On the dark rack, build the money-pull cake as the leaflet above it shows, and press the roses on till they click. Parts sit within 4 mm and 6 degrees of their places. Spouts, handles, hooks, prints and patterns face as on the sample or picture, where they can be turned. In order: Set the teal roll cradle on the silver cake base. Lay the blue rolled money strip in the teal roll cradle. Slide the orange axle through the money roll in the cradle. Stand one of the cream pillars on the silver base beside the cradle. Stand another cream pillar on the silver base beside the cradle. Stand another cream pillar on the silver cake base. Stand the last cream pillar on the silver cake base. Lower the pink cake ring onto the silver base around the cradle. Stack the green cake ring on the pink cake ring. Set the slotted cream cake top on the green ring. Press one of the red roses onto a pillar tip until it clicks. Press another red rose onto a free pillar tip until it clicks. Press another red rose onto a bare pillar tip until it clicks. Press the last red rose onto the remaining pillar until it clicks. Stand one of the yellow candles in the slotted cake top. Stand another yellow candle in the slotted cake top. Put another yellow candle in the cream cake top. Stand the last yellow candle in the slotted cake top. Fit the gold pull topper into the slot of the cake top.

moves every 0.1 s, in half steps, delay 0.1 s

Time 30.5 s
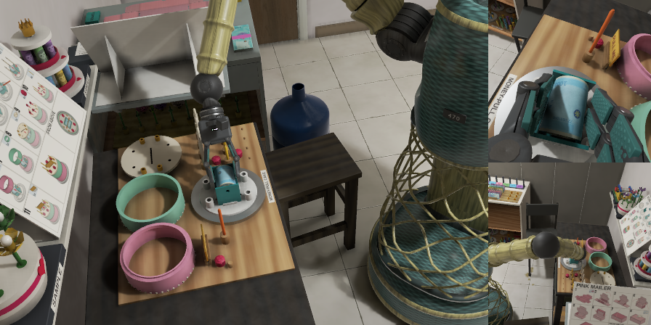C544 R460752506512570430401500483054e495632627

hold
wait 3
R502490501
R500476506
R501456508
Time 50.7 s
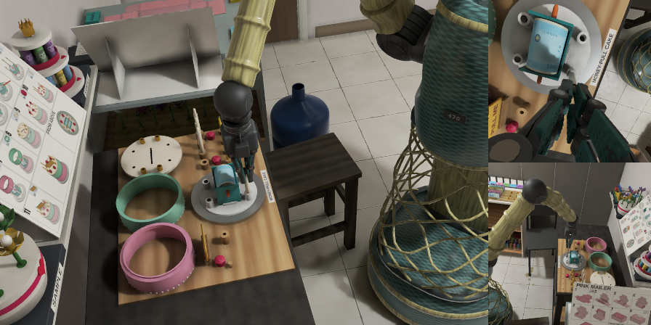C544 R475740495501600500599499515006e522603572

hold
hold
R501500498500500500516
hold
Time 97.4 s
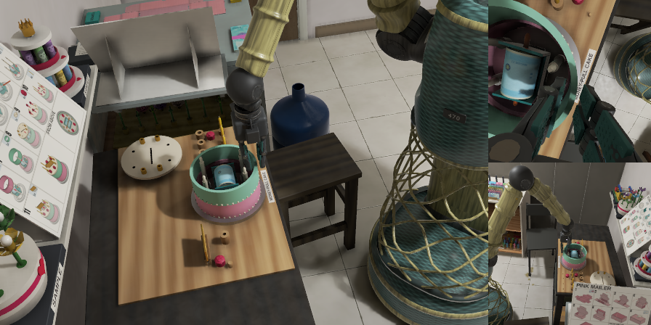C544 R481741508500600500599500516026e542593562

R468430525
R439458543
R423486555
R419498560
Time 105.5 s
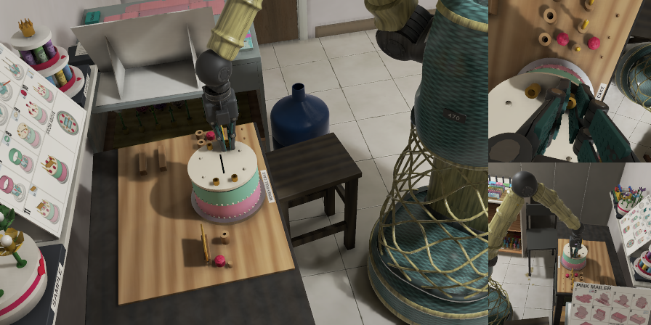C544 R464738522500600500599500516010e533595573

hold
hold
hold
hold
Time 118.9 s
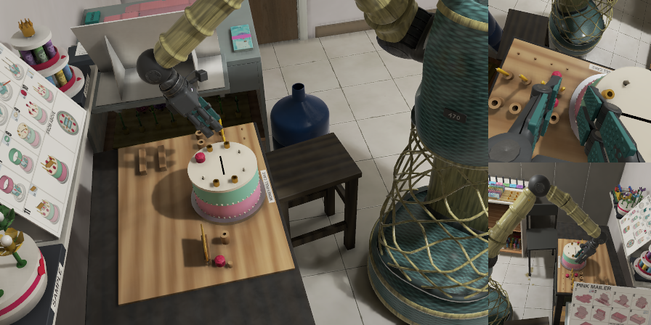C544 R453735538548588503511497401033e522613539

R500598506503536487500
R503570500502526491500e453546496
R504542498500516494500
R503520497500508497500
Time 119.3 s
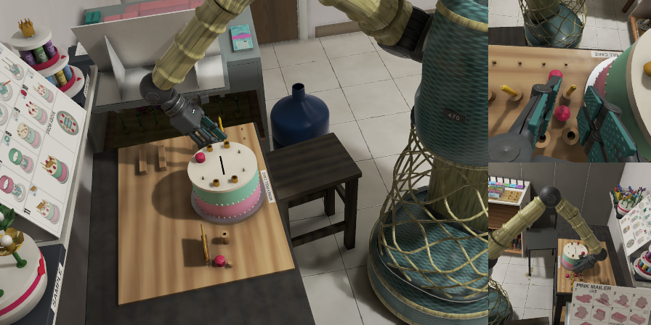C544 R453755540557582491484499401033e508624540

hold
hold
hold
hold
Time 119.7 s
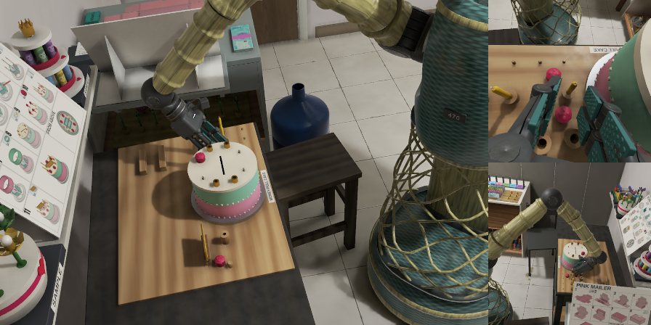C544 R454758540558581488481500402033e506626540

R500514500500500503500
R500528500
R500532500
R500528500
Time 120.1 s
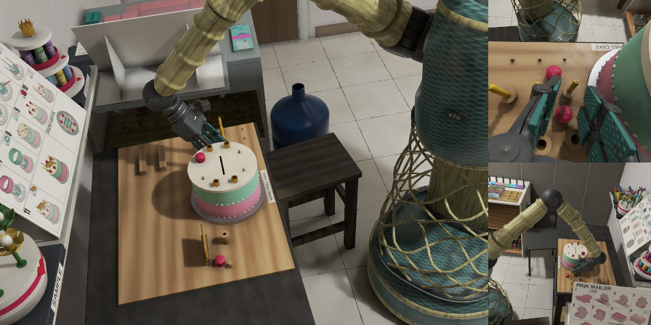C544 R454761540557582489481500402033e505627540

hold
R503504500
R503500500502500501480
R500500500
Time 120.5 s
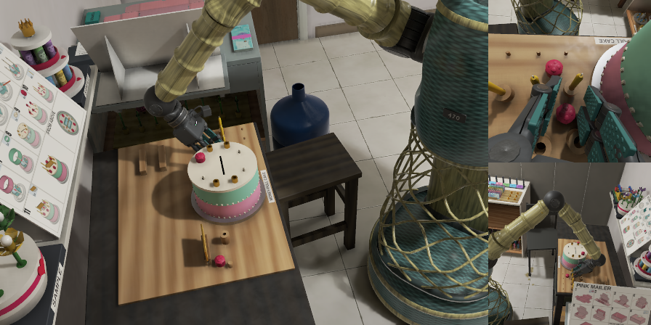C544 R454765540557582488481499402033e503629539

hold
hold
hold
R502496501
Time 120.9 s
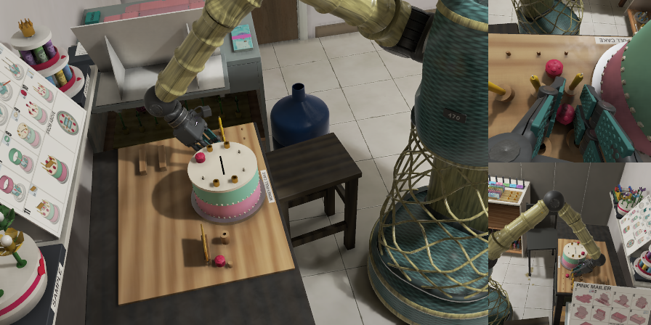C544 R454765540556582489481500402023e503629539

R501494498
R501494498
hold
hold
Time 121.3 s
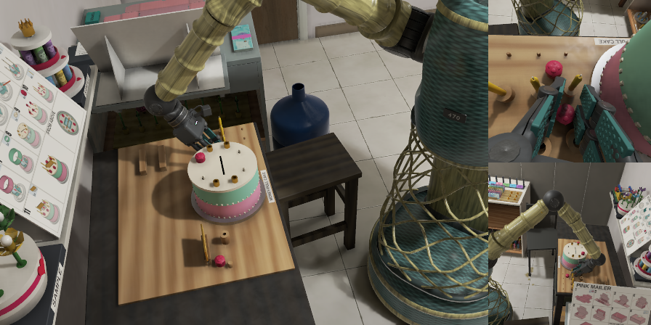C544 R454764540556582489481500402023e504629539

hold
R500492500
R500484500
R503470500
R503454500e523476501
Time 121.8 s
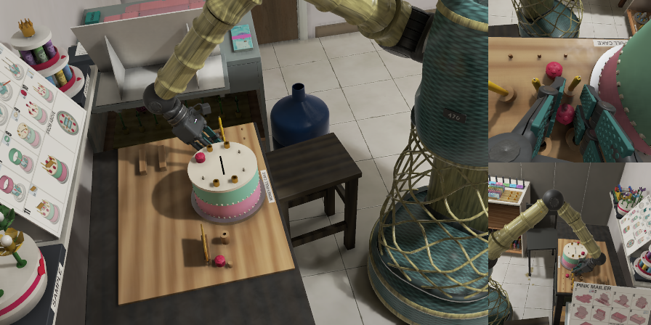C544 R453762540556582489481500402023e504628539

R501430498e533466502
R501412498e542458507
R501400498e543454511
R502400494e545458510
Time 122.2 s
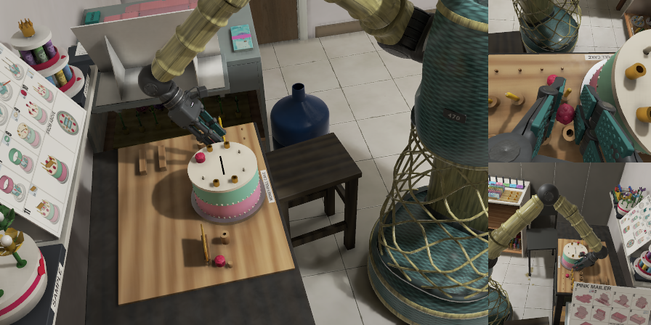C544 R454746540556582489481500402023e511620540

R500406476e541466501
R498418456e536476492
R496440431e527490478
R497466412e516506466
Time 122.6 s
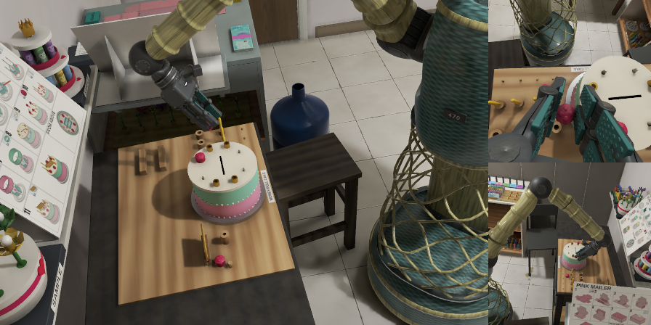C544 R453726533556582489481500402023e521612541

R494486403e508516460
R493496398e503522460
R496500398497500500500e500524460
R497504402e500526460
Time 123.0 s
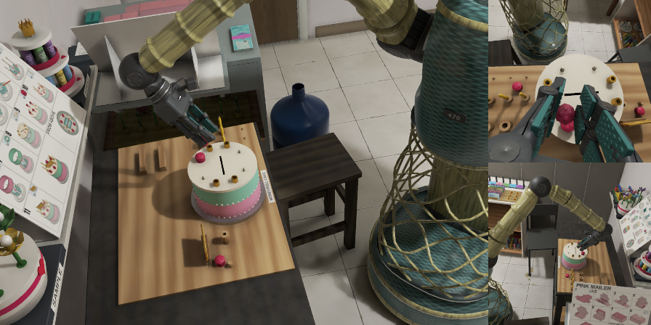C544 R452723512557582490481501402023e524615532

R497514415
R497528434
R497532461
R499530486
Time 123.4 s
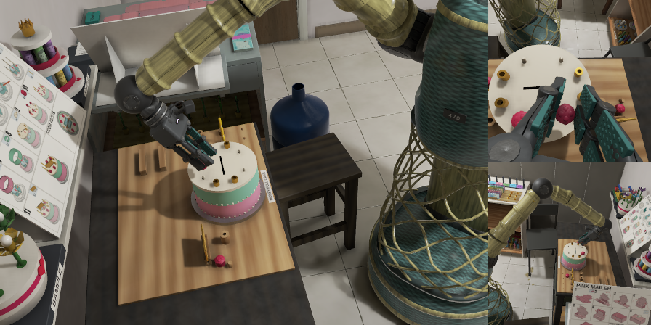C544 R451727495557582489482500402023e523621524

R501516498
hold
R500500500
R500500500
hold
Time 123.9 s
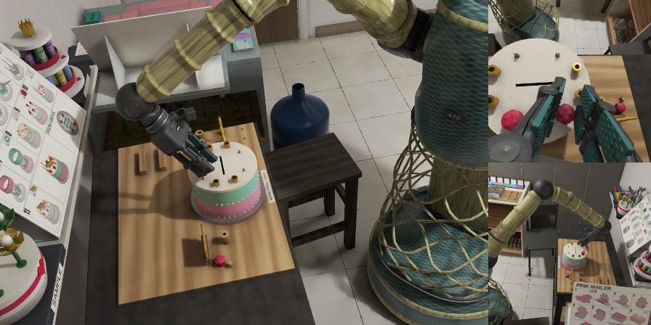C544 R451730494556582489481499402023e521623523

hold
hold
R500504500
R499508502
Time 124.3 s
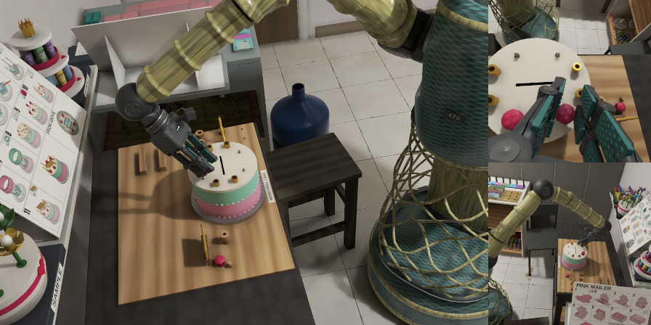C544 R451730494556582489481499402023e521623523

R499510502
R502510501
R503510500
R501510498
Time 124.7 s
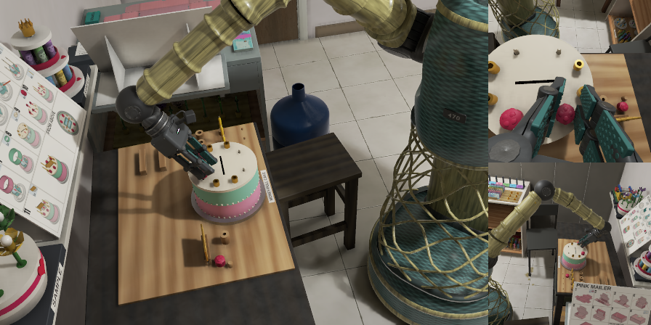C544 R451732495556582489481499402023e520624523

R500512500
R500512500
R500510500
R500514500
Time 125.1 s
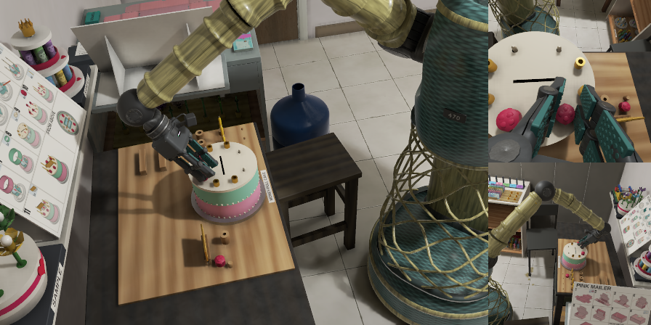C544 R451734495556582489481500402023e520625523

R500518500
R501522498
R503528500501500498500e498512487
R503532500
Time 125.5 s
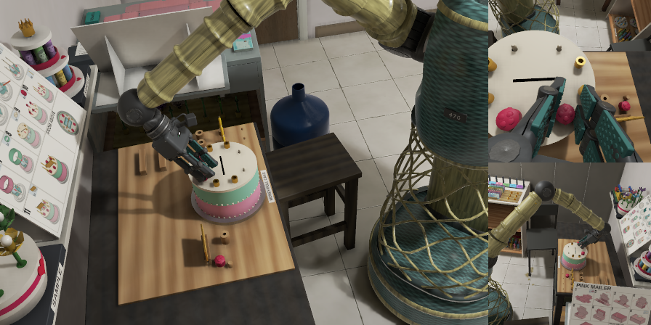C544 R451735495556582489481499402023e519625523

R503536500
R503540500
R498504499
hold
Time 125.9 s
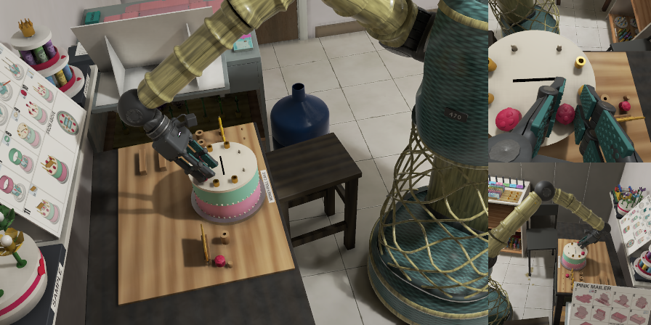C544 R451735495556582489481499402023e519626522

R500504500500500500500
hold
hold
hold
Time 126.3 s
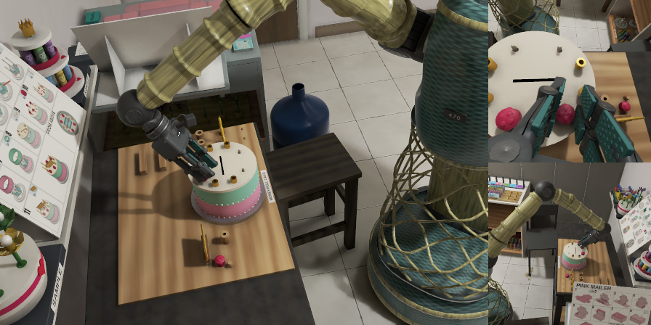C544 R450735495557582489481500402023e519626522

R503502500500500500510
R503500500500500500509
hold
hold
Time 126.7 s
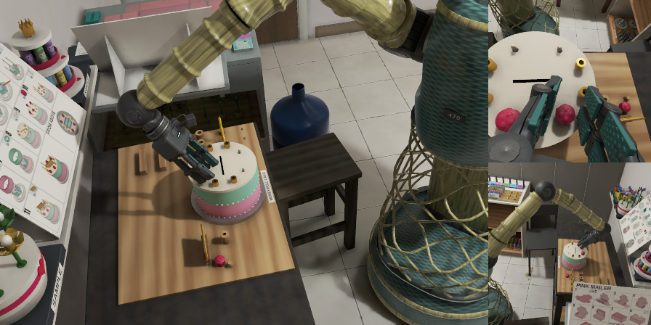C544 R451735495557581489481500402032e519625522

hold
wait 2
R500492500
R502484501
R503472500
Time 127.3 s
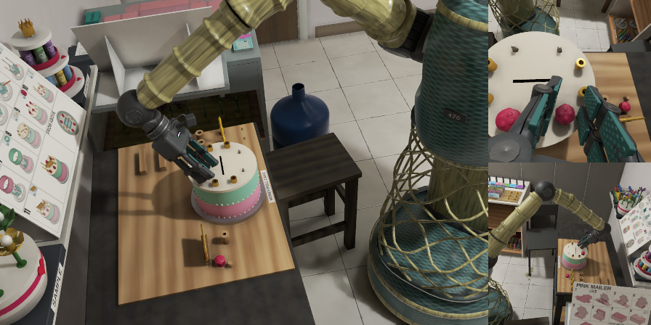C544 R451734495557581489481500402032e519625523

R504466493502500501503
R510476455504502511503
R518492418506506518500e556498445
R524498399507506522500e566506433
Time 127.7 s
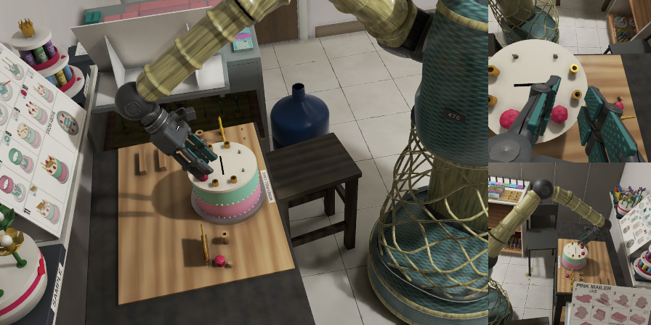C544 R451728491554584489480500402035e524622521

R524500396507506522500e566510436
R522502398506506524500e566514439
R521508399506508524500e566516439
R522526405506508526500e564522439
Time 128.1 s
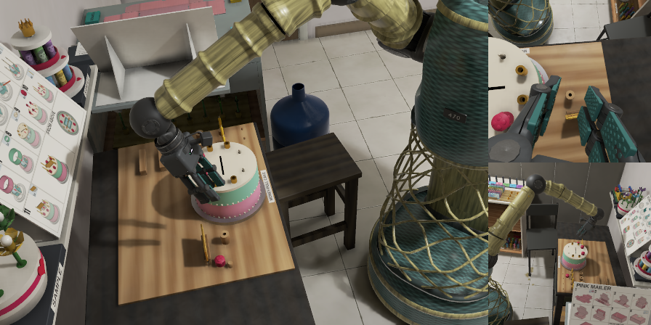C544 R456728469539592492476502403035e538625507

R517548417506508529500e545516460
R512574444506508529500e519506484
R505592470508508528500e498504499
R500600487506508526500e486508501
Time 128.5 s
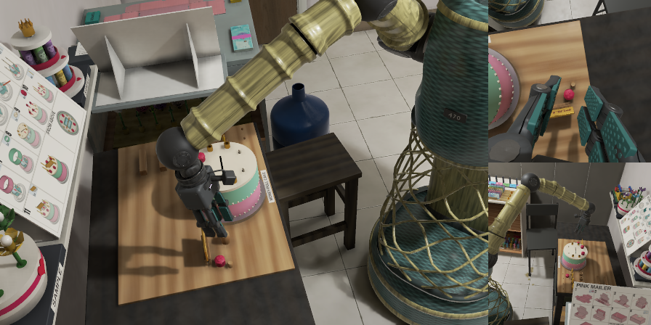C544 R460738451519598496469502405035e547628498

R498596496504506522500e496518486
R500572503504504517500e506522478
R500546503504502511500e501512490
R500522503
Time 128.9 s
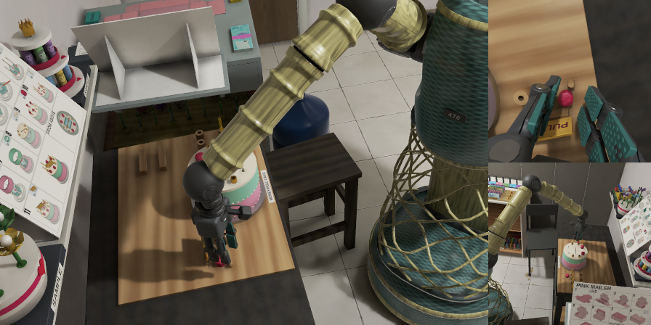C544 R460758449503600500465501406035e547632495

hold
R500500500499500502500
hold
hold
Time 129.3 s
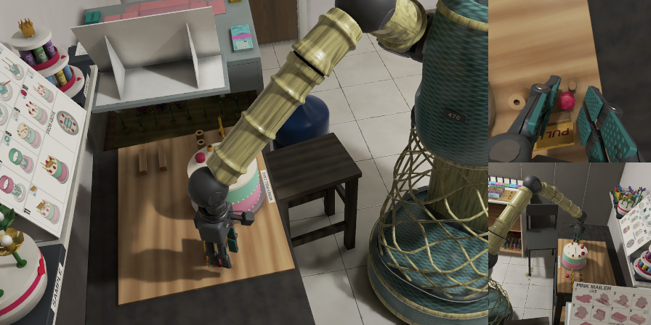C544 R460761449500600500465500407035e546633495

R500516503
R500530503
R500534500
R500526500
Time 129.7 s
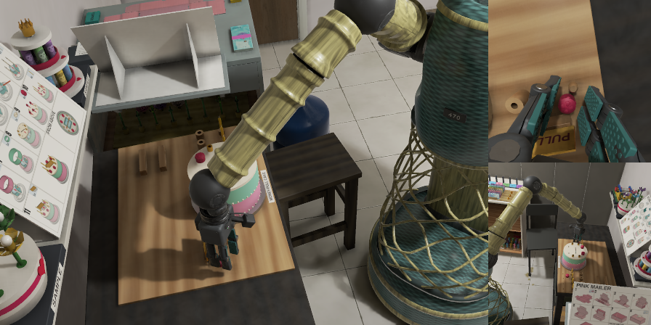C544 R460764450500600500465500406035e545634495

R502516501
hold
hold
R500498500500500500478
